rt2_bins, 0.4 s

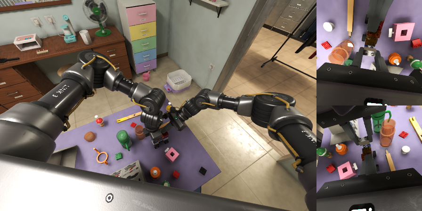R 429 31 116, -46 64 -62, 81 59 0, 0. L 382 82 116, 0 0 -100, -81 -59 0, 31. Base. Camera 124 13 750, 60 10 -80, 16 -99 0

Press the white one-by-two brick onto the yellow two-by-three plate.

0 128 128 128 128 128 128 255 127 131 116 128 128 127 255 128 128 128
